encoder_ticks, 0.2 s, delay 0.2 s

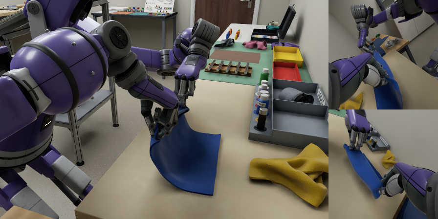R joints 139 51 -80 131 83 -80 55, 439 -84 143, -5 -3 -100, 88 47 -5, 0, tips 14 39 125, 26 49 125, 6 52 126, -11 43 56. L joints 96 49 -37 111 112 -87 -35, 438 114 128, -1 -17 -98, 8 98 -17, 0, tips 14 -38 125, 24 -51 126, 7 -53 127, -10 -43 55. Torso joints 301. Base. Camera 629 -566 455, -30 84 -45, 94 34 0
3627,2628,1134,3536,2993,1142,2670,0,14,39,125,26,49,125,6,52,126,-11,43,56,3141,2609,1622,3311,3326,1061,1646,0,14,-38,125,24,-51,126,7,-53,127,-10,-43,55,301,0,0,2048

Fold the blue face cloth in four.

3622,2623,1131,3523,2992,1141,2666,0,19,70,111,18,33,118,5,36,117,-11,43,56,3142,2606,1619,3302,3321,1057,1643,0,19,-69,110,19,-36,119,5,-35,117,-10,-42,56,301,0,0,2048
